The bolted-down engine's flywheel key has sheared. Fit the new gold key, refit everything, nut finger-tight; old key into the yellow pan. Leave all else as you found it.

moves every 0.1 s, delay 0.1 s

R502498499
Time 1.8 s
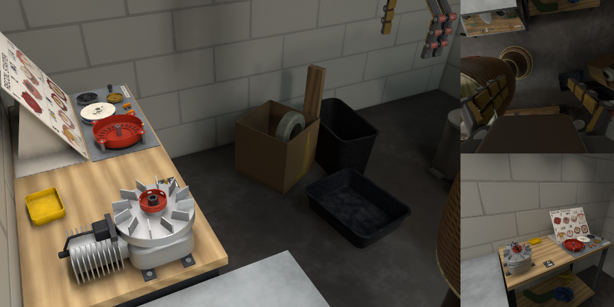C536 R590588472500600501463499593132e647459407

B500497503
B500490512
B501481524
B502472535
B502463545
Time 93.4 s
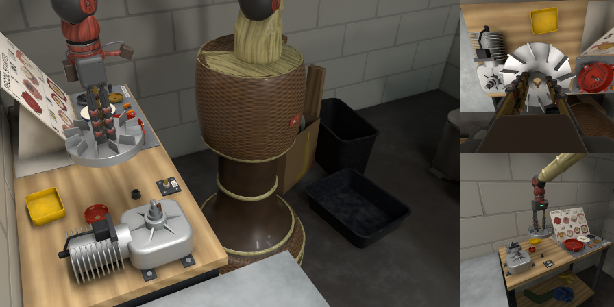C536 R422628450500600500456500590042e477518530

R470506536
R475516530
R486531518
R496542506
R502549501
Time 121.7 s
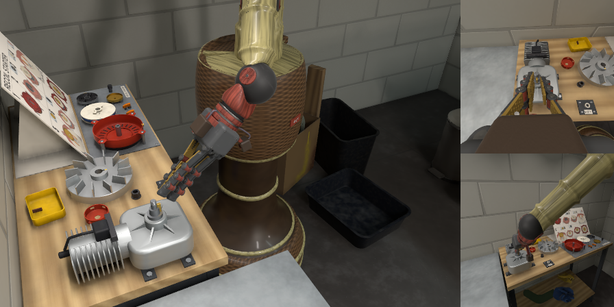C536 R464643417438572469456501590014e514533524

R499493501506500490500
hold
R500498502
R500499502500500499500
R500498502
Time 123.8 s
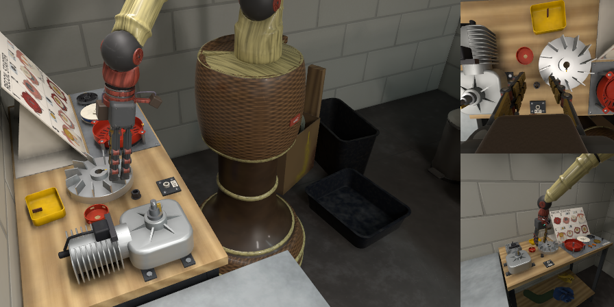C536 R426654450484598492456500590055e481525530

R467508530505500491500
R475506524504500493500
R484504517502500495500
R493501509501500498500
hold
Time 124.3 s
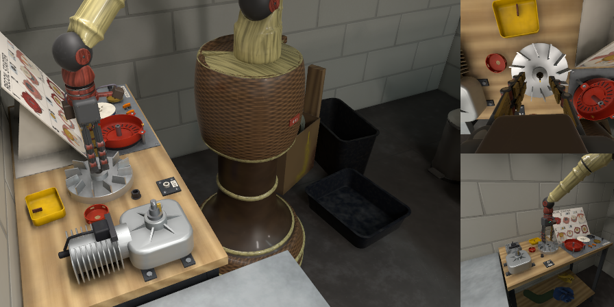C536 R410659464500600499456501590055e467531531

hold
hold
hold
hold
R500504501
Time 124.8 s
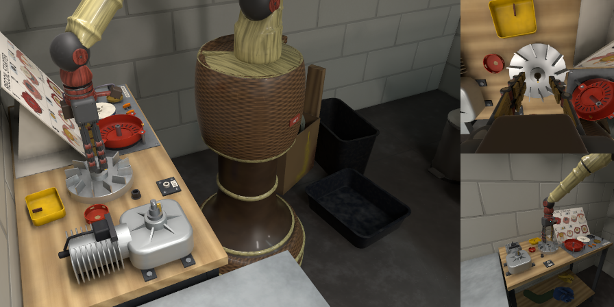C536 R410659464500600500456500590055e466531531

R500511502
R501515502
R501513501500500500500
R501510501
R500507501
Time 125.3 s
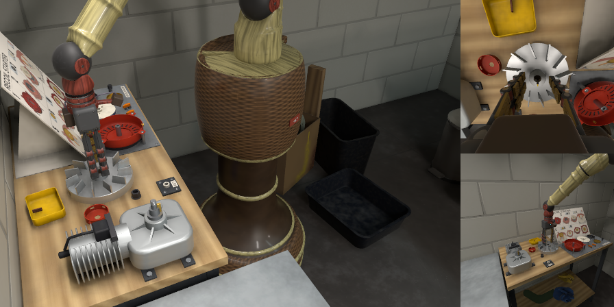C536 R410665465500600500456500590055e465534529

R500506501
R500505501
hold
R501499501
hold
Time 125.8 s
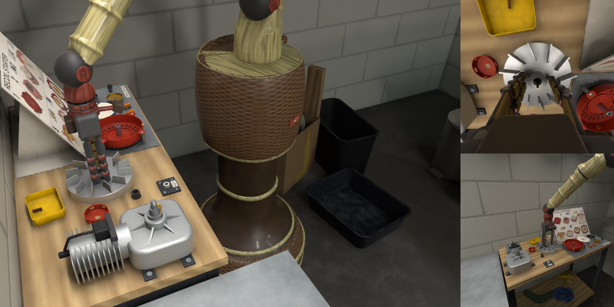C536 R409669464500600500456500590055e464536528

hold
R500498501500500500460
R500499501500500500460
R500499501500500500460
hold
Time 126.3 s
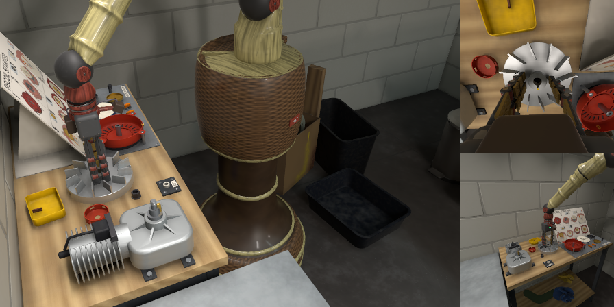C536 R410669465500600500456500590053e464536528

R501498501500500500460
R501498501500500500460
R501498501500500500490
R501498501500500500490
R501497501500500500490
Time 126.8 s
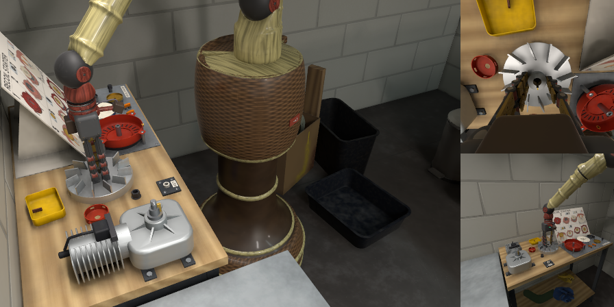C536 R410669465500600500456500590043e464536528

R501491501
R500483501
R499469500
R499458500
R500447501
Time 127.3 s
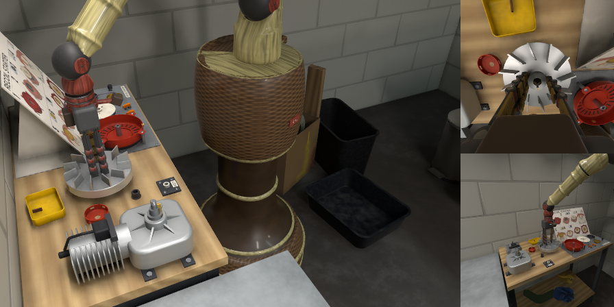C536 R410662465500600500456500590043e465533530

R500442500
R499440500
R501444499
R509451489
R519463477
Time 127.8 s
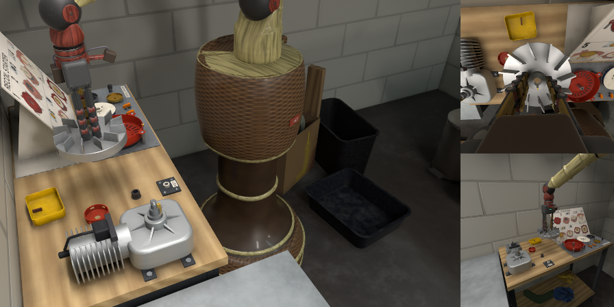C536 R410634464500600500456500590043e471521537

R529479467
R534491461
R536496460
R536495461
R536494461
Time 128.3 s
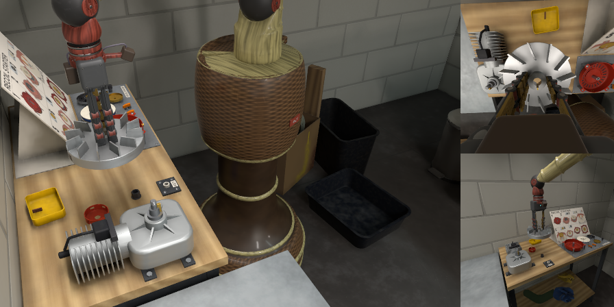C536 R427628445500600501456499590043e478521529

R535494461
R535496462
R534496461
R535496461
R533498463
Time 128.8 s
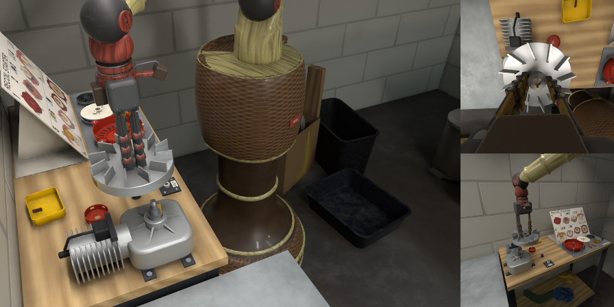C536 R447628423500600501456499590043e485527517

R525511474
R514525486
R504526497
R500518502
R499510503
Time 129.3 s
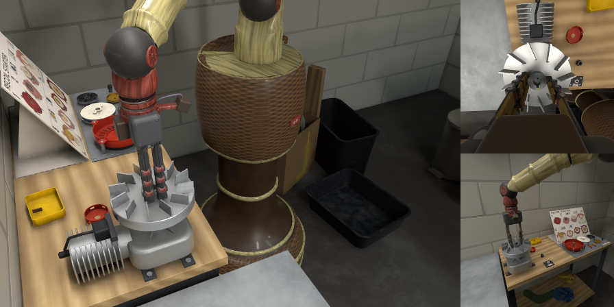C536 R456639412500600500456500590043e489536507

R500508503
R500503502
hold
R500495501
hold
hold
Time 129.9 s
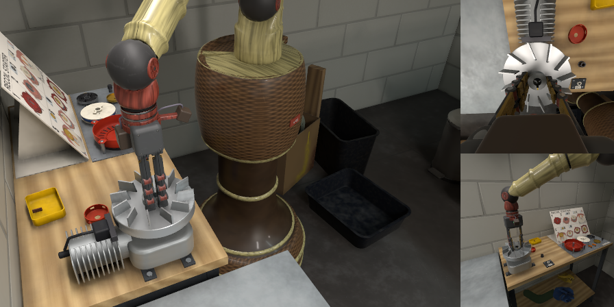C536 R456643412500600500456500590043e488538507

hold
hold
hold
R499495503
hold
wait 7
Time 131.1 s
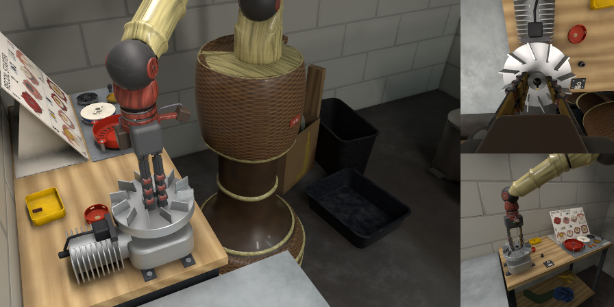C536 R456643412500600500456500590043e488538507

hold
R500496501
hold
R500497502
R500497502
R500498502
R500498501
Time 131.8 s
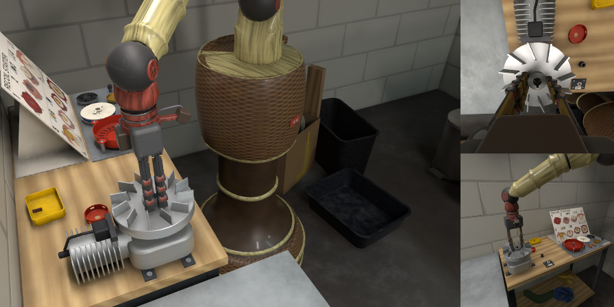C536 R456644412500600500456500590043e488538507

R500499502
hold
hold
R500494501
hold
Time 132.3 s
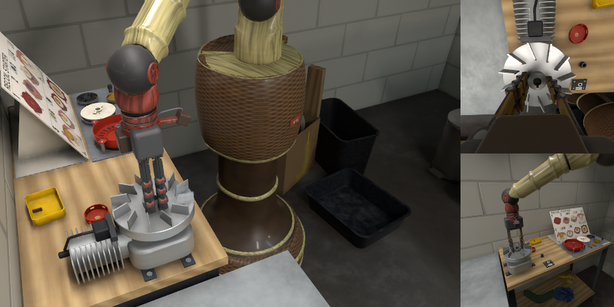C536 R456645412500600500456500590043e488539506

hold
R500499502
R500502502
R500503502
R500502501
R500500502
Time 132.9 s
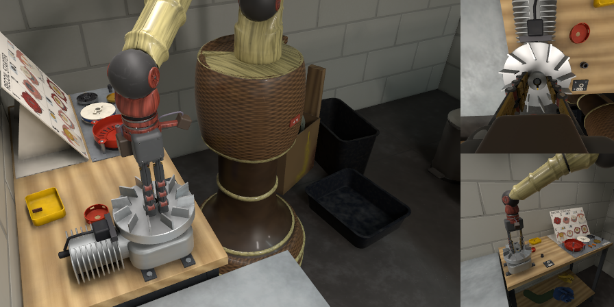C536 R456648412500600500456500590043e488540506

R500499502
R500497502
R500497502
hold
hold
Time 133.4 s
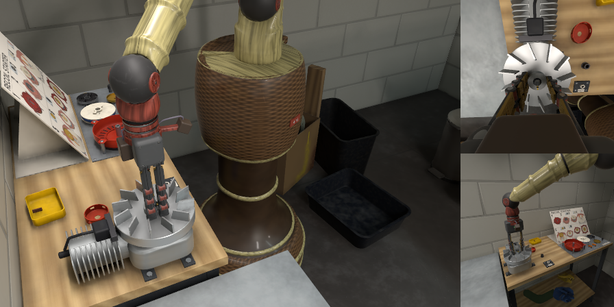C536 R456650412500600500456500590043e488541505

R500499502500500500512
hold
hold
hold
hold
hold
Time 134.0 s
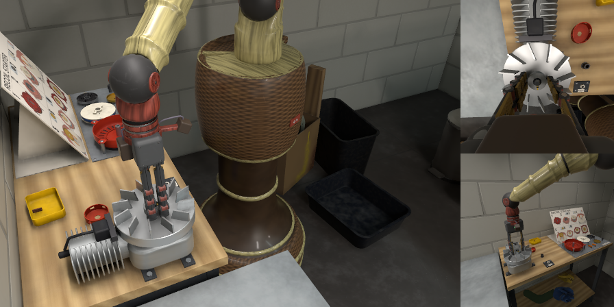C536 R456650412500600500456500590052e488541505

hold
hold
R500495501
R500490501
R500482502
R500475503
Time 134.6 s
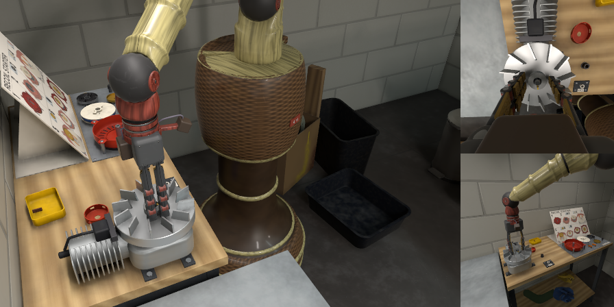C536 R456649412500600500456500590055e488541505

R490475507500499500500
R474482514500496500500
R461491521500493500500
R455495523500492500500
R455498524500492500500
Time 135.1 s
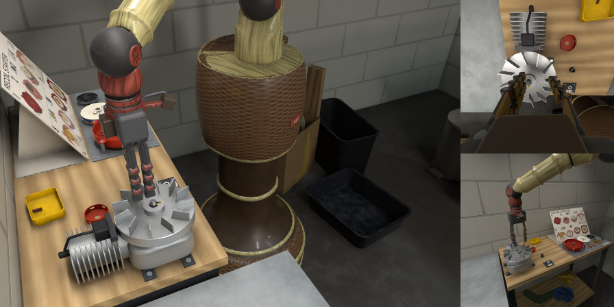C536 R446639417500600500451500587055e484536510

R456499524500492500500
R457500524500492500500
R457502524500491500500
R465514520500493501500
R479531512500497501500
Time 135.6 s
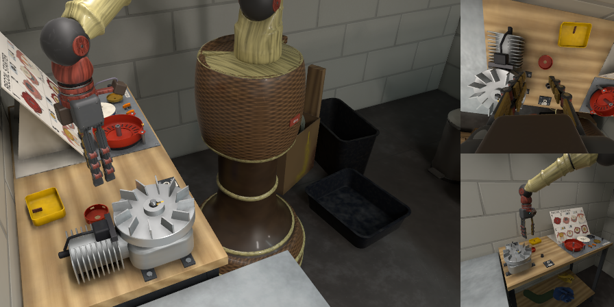C536 R422640429501600500438501578055e472536515

R493543505
R499546502
R501538501
R501527502
R501514502
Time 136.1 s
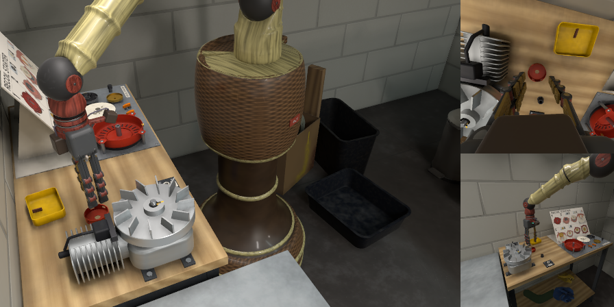C536 R416661432500600500436500576055e467546512

R501505502
hold
R500498501
hold
hold
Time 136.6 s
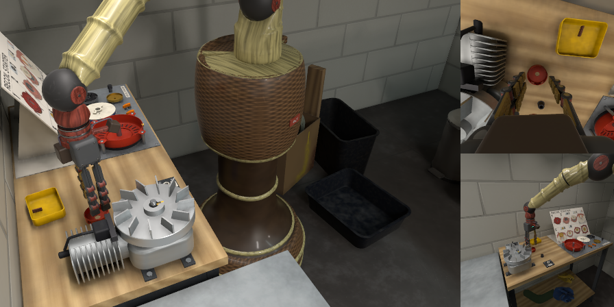C536 R416665432500600500436500576055e467548511

R500498502500500500513
hold
hold
hold
R500498501
hold
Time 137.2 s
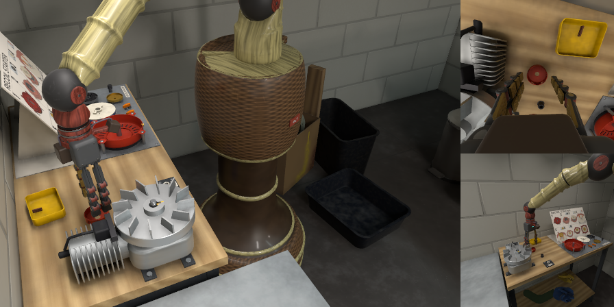C536 R416665432500600500436500576068e467548511

hold
hold
R500506501
R500514501
R500516502
R500512501
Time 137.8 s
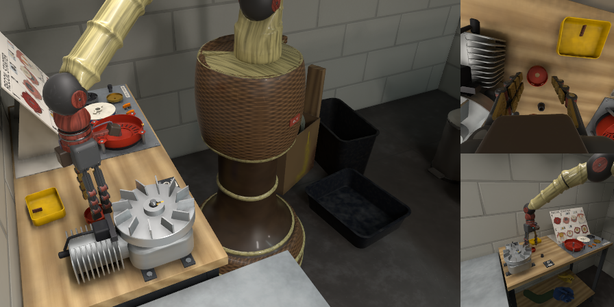C536 R416669432500600500436500576068e466550510

R500509501
R501507502
R500504502
R500500502
hold
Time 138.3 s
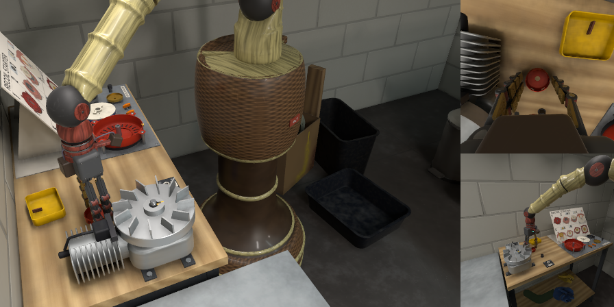C536 R416674432500600500436500576068e466553509

hold
R500498501500500500479
hold
hold
hold
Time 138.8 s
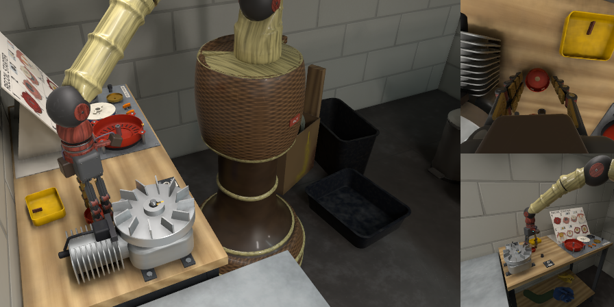C536 R416674432500600500436500576067e466553509

R500498502
hold
hold
hold
hold
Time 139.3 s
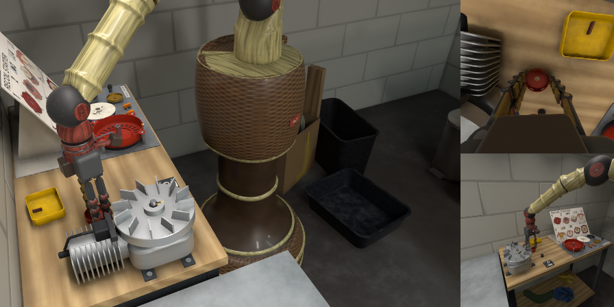C536 R416674432500600500436500576055e466553509

hold
R500495501
R500488501
R500476501
R500464502
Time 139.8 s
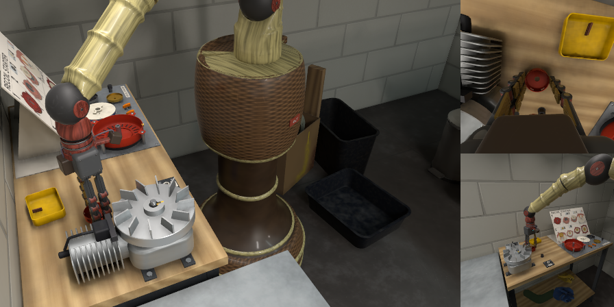C536 R416671432500600500436500576055e466552510

R500453502
R500447501
R500445501
R501445501
R506453498500494499500
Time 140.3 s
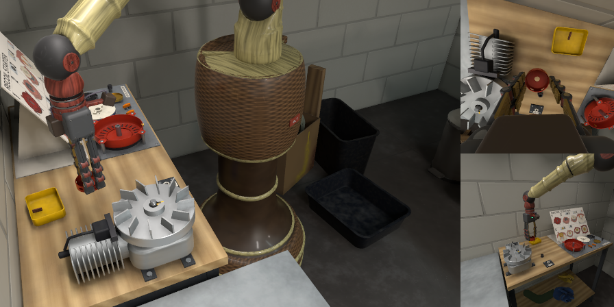C536 R416646432499600500436500576055e469540515

R515467493500483499500
R524482489500474500500
R530493486500469500500
R532498485500467500500
R533499485500467500500
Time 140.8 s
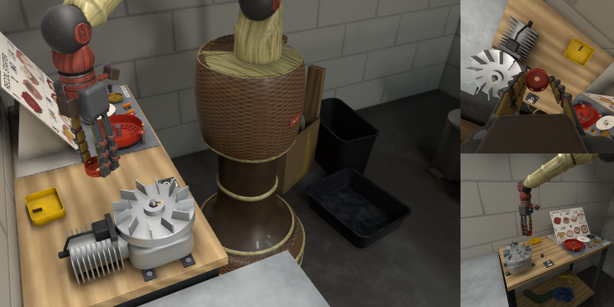C536 R428634426500600500410500544055e475533515

R532498486500467499500
R532498487500466499500
R532498486499466499500
R532498485499467499500
R530500486499468500500
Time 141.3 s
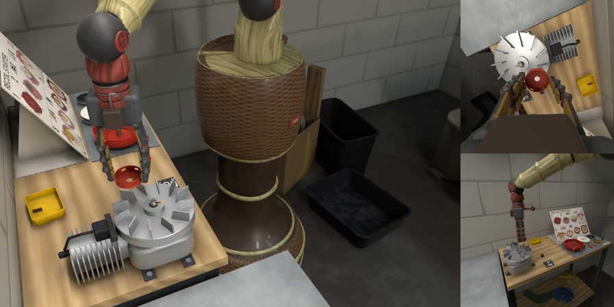C536 R445634418500600500402500482055e483533511

R528504487499470500500
R521509492500478499500
R509516497
R501515500499498500500
R499507502499500500500
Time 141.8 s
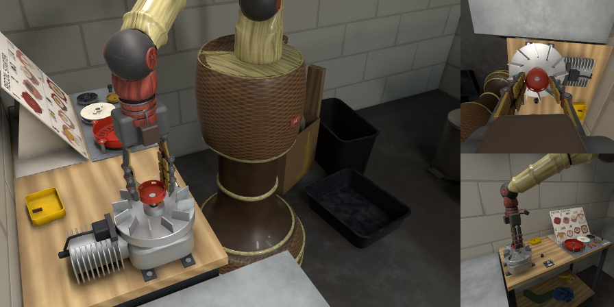C536 R456640412500600501415501447055e488536507

hold
hold
R501498502
hold
hold
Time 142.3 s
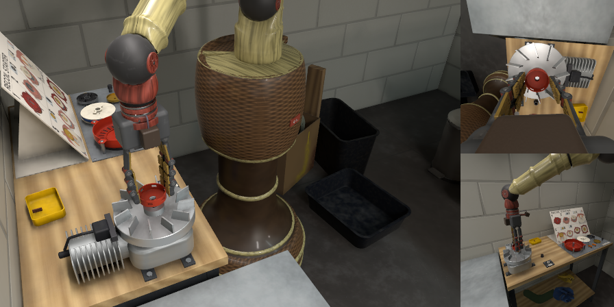C536 R456641413500600500415500447055e488537507

hold
R500499501
R500500501
R500502501
R500501501
R500501501
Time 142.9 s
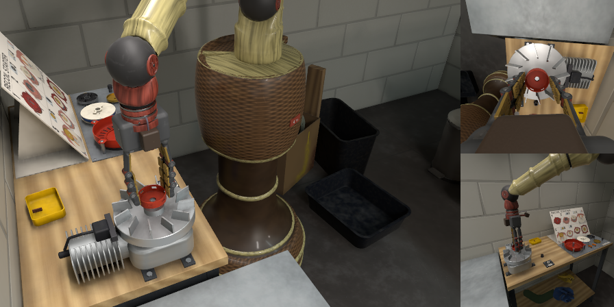C536 R456642412500600500415500447055e488538506

R500501502
R500502502
R500503501
R500502501
R500501501
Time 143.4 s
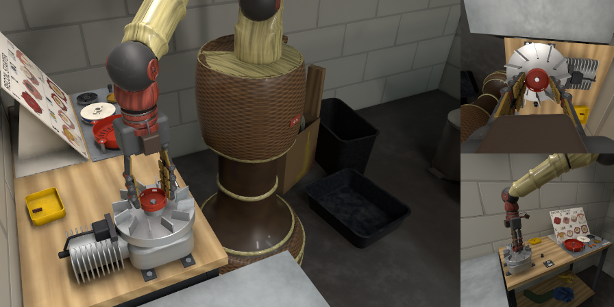C536 R456644412500600500415500447055e488538506

R500500501
hold
R500500501
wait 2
R500500501500500500510
R500500501500500500509
